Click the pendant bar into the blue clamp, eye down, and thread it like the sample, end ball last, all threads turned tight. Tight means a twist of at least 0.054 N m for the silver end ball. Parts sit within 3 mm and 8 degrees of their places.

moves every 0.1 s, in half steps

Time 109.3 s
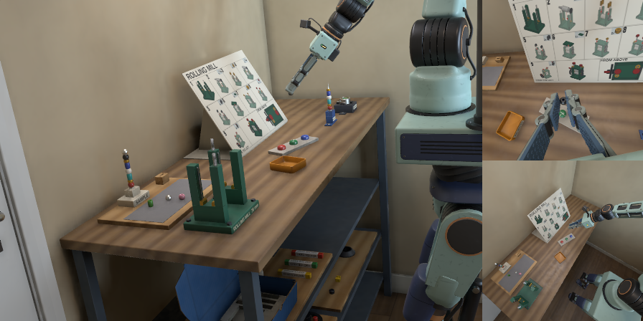C519 R530594664434575511516500599014e625488608

R577500579502520499500
R578500580500518500500
R578502580500518500500
R576502581500520500500e520514508
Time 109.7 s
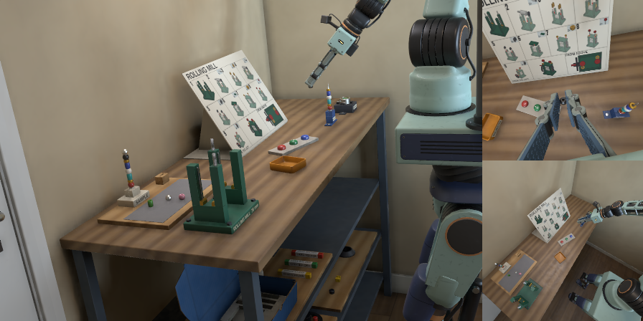C519 R547594682437575520530500596014e630490608

R576502584500522500500e518516509
R576502584500524500500e512514511
R568502580502528499500e506510508
R560504575502532499500e497506507
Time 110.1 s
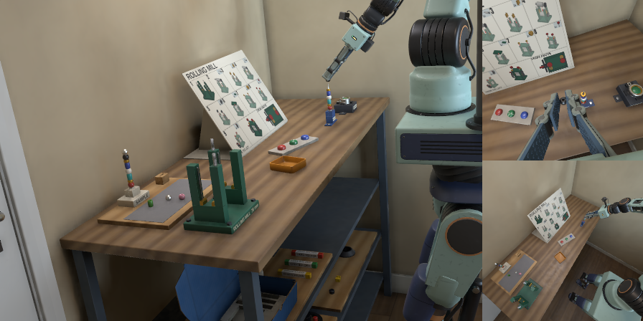C519 R561594698440575530545501589014e634493610

R539506558502534499500e486498504
R521506542502534499500e478492503
R505504518502520499500e481492501
Re493496500
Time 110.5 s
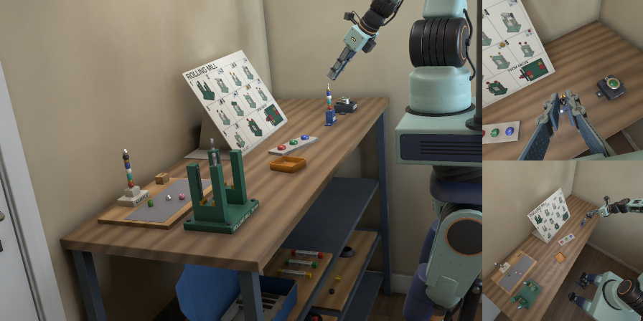C519 R567596707449575542563500578014e631492611

R500500500500502500500
R500500500
hold
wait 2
R487502506
